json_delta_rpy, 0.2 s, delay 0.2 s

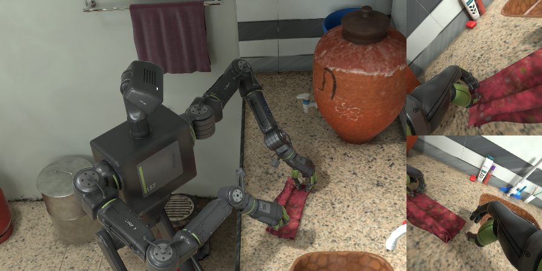R 368 231 965, -8 26 -96, 77 62 11, 30, tips 15 25 124, 24 70 125, 7 70 125, -10 40 66, -21 39 59. L 269 482 875, 4 -5 -100, -84 -55 -1, 9, tips 15 -35 124, 24 -59 125, 6 -59 124, -10 -40 66, -21 -39 60. Camera 1301 -689 2413, -63 46 -63, 65 76 -10

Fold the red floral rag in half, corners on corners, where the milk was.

{"right": {"grip": 0.32}, "left": {"position": {"x": -0.3, "y": 2.8, "z": -0.2}, "grip": 0.00, "thumb": {"thumb_x": 0.2, "thumb_y": -4.7, "thumb_z": -1.9}, "index": {"index_x": -0.1, "index_y": 1.9, "index_z": -1.0}, "middle": {"middle_x": 0.0, "middle_y": 1.7, "middle_z": -1.0}, "ring": {"ring_x": 0.0, "ring_y": 0.0, "ring_z": -1.0}, "little": {"little_x": 0.5, "little_y": 0.0, "little_z": -1.1}}}
